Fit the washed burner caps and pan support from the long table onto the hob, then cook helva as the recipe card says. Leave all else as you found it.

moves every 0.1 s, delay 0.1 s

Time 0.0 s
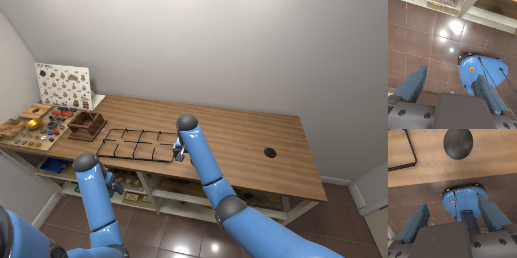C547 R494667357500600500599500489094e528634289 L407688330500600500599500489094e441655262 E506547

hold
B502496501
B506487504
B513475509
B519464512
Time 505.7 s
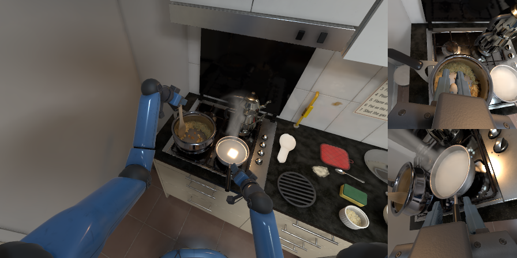C550 R550679341493557582576556467042e554650213 L490638406545572553577500436014e455633302 E500550

L527499470
L532500476
L534500482
L535500490
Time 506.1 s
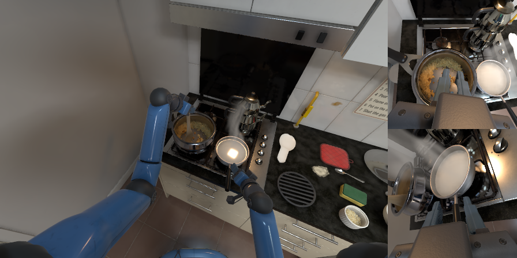C550 R549679341493557582576556467042e554650214 L502638395545572554577500436014e460637296 E500550

L534501498
L531500506
L527499512
L520499520
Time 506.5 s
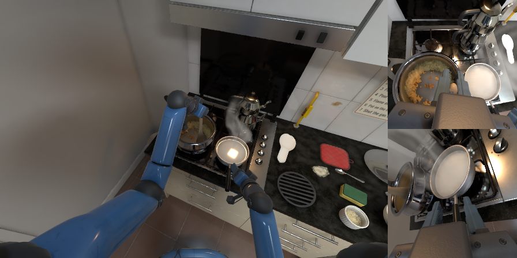C550 R549679341493557582576556467042e554650213 L518638395545572553576500436014e467634298 E500550

L513499526
L504499530
L495499532
L486499533
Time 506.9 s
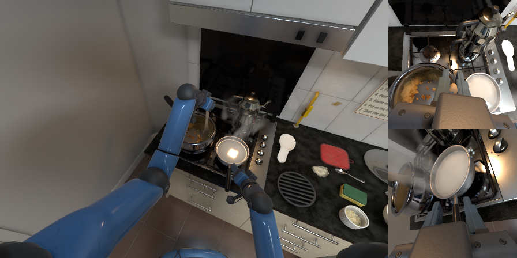C550 R549679341493557582576556467042e554650213 L520638408545572553576500436014e469625307 E500550

L478499532
L472499528
L468499523
L466499516
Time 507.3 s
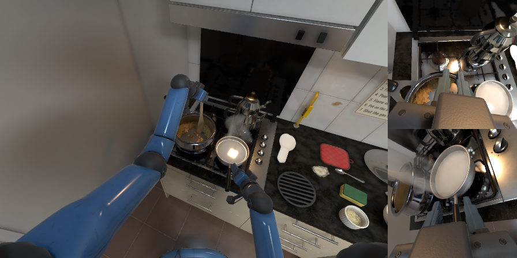C550 R549679341493557582576556467042e554650213 L511638419545572553576500435014e464618315 E500550

L465499509
L467500500
L471500492
L477499485
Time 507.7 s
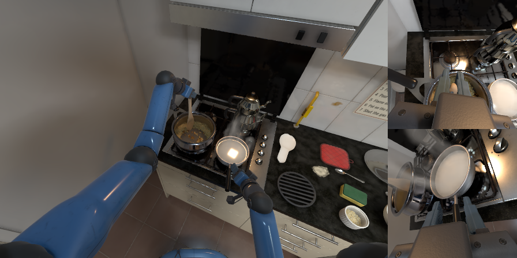C550 R549679341493557582576556467042e554650213 L497638422545572553576500436014e457620314 E500550

L484499479
L492500475
L500500472
L509500472
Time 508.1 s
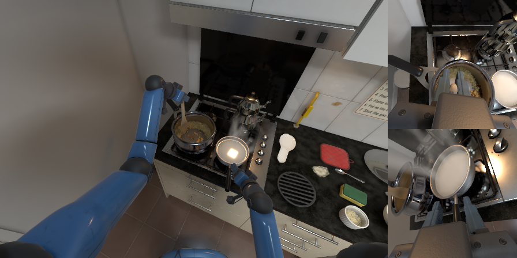C550 R550679341493557582576556467042e554650213 L491638413545572554577500436014e455628307 E500550

L516500474
L521500478
L523500483
L524499490
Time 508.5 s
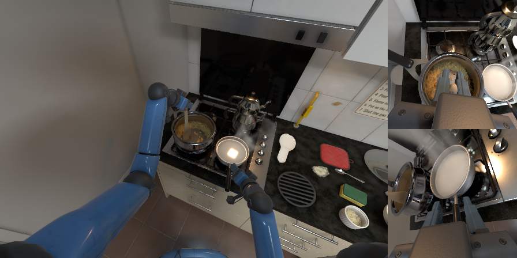C550 R549679341493557582576556467042e554650213 L498638402545572554577500436014e458633301 E500550

L522500495
L519500501
L515500505
L511499508
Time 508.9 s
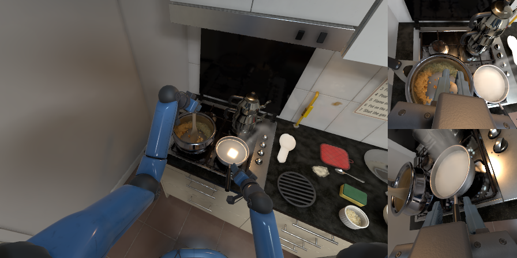C550 R549679341493557582576556467042e554650213 L507638401545572553576500436014e462632301 E500550

L507499510
L504500511
L502499511
L499499510
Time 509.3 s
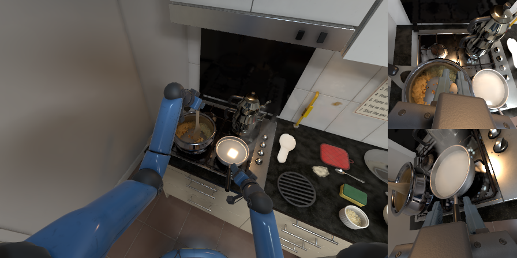C550 R549679341493557582576556467042e554650213 L510638405545572553576500436014e464629305 E500550

L498500510
L497499510
L495499511
L492499512
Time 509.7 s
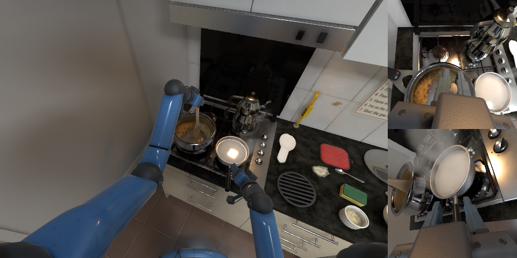C550 R549679341493557582576556467042e554650213 L509638410545572553576500436014e463626308 E500550

L490500513
L487500512
L483499510
L480499507
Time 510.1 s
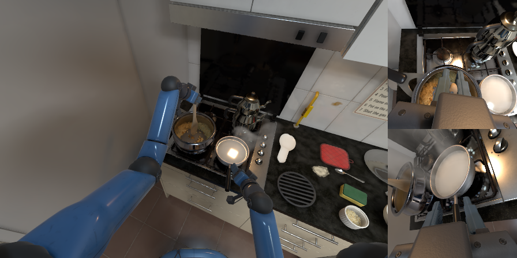C550 R549679341493557582576556467042e554650213 L504638415545572553576500436014e461623311 E500550

L479500503
L479499497
L480499491
L484500485
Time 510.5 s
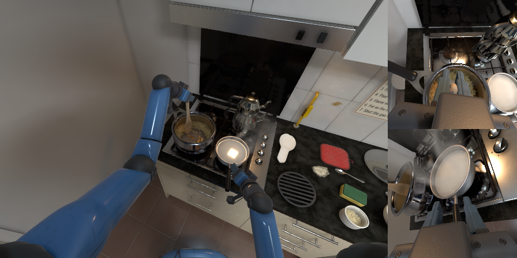C550 R549679341493557582576556467042e554650213 L495638416545572553577500436014e456625310 E500550

L491500479
L499500474
L506499472
L515500471
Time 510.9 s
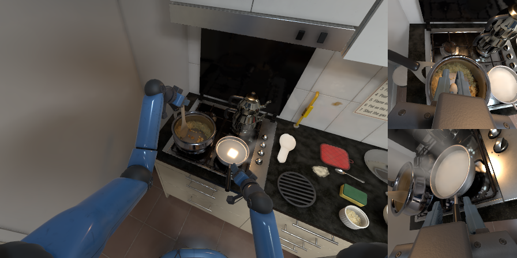C550 R550679341493557582576556467042e554650213 L492638406545572554577500436014e456632303 E500550

L522500472
L528500477
L532500482
L534500489
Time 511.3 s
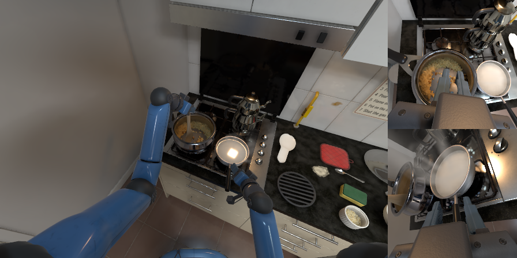C550 R549679341493557582576556467042e554650213 L502638395545572553577500436014e460637297 E500550

L534499496
L531500504
L527500512
L520499520
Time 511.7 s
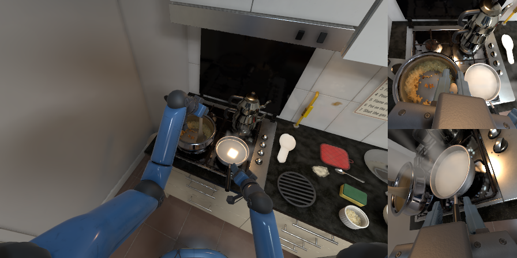C550 R549679341493557582576556467042e554650213 L516638395545572553577500436014e467634298 E500550

L513499525
L504499529
L495499532
L486499533
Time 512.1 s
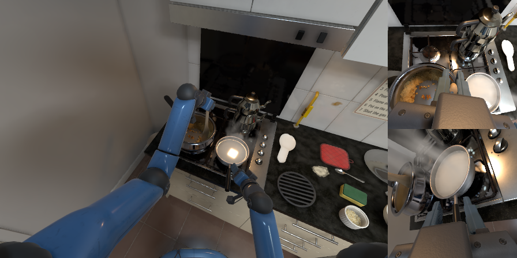C550 R549679341493557582576556467042e554650213 L521638406545572553576500436014e469625307 E500550

L479499532
L472499529
L468499524
L465499517
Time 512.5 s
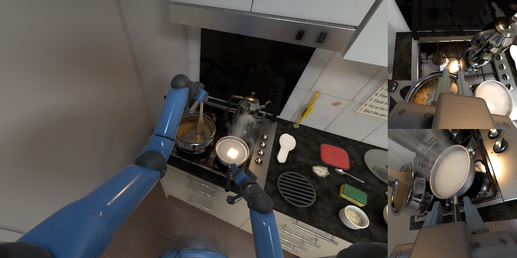C550 R549679341493557582576556467042e554650213 L511638420545572553576500436014e464617315 E500550

L464499510
L466500501
L469500494
L474499486
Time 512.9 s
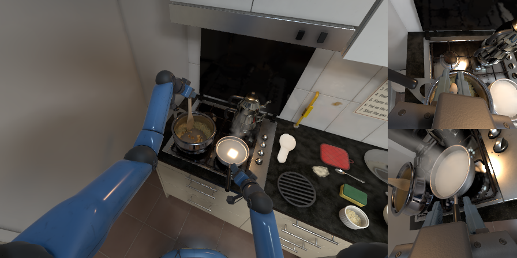C550 R549679341493557582576556467042e554650213 L496638423545572553576500436014e457619315 E500550

L479499480
L487500474
L495500472
L499500482
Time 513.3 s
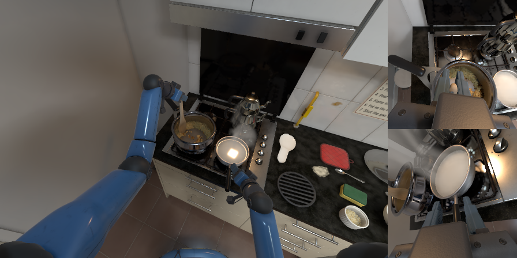C550 R550679341493557582576556467042e554650213 L489638413545572554577500436014e454628308 E500550

L500500494
hold
hold
hold
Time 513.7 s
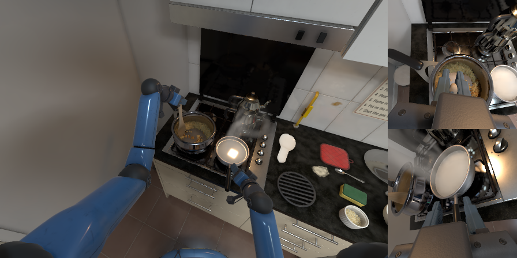C550 R549679341493557582576556467042e554650213 L488638410545572553577500436014e453629307 E500550

hold
hold
L501499499
hold
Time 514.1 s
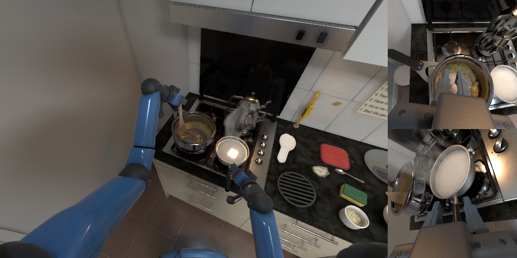C550 R549679341493557582576556467042e554650213 L488638411545572553577500436014e454629307 E500550

hold
hold
hold
hold
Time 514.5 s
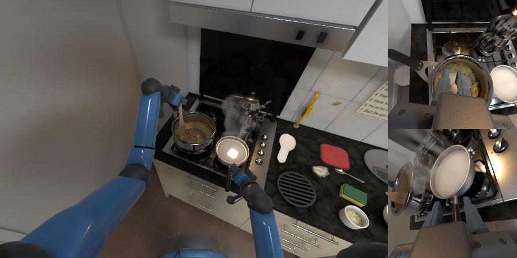C550 R549679341493557582576556467042e554650213 L488638410545572553577500436014e454629307 E500550

hold
hold
L501500497
L505500485
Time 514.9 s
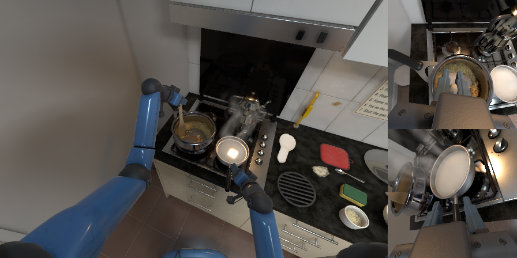C550 R549679341493557582576556467042e554650213 L488638410545572553577500436014e454629307 E500550

L511499472501500499500
L519499467
L526499469
L532499476
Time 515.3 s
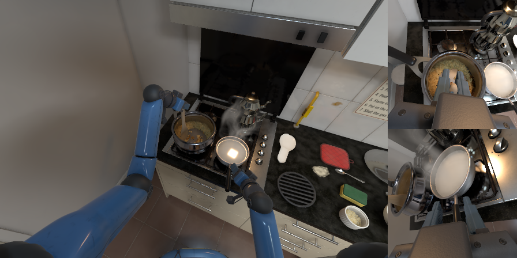C550 R550679341493557582576556467042e554650213 L495638399545571554577500436014e457636298 E500550

L535500483
L535501491
L534501498
L531499505
